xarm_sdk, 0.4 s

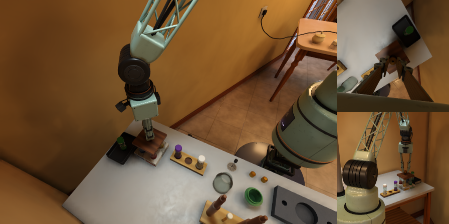R 687 455 173, 0 0 -100, 73 -68 0, 28. Camera 416 755 771, 32 -56 -76, -88 -47 -2
arm.set_servo_cartesian([686.7, 454.8, 172.8, 180.0, 0.1, 46.9])
arm.set_gripper_position(137)

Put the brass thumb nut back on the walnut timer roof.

arm.set_servo_cartesian([686.7, 454.9, 171.9, 180.0, 0.1, 46.9])
arm.set_gripper_position(210)
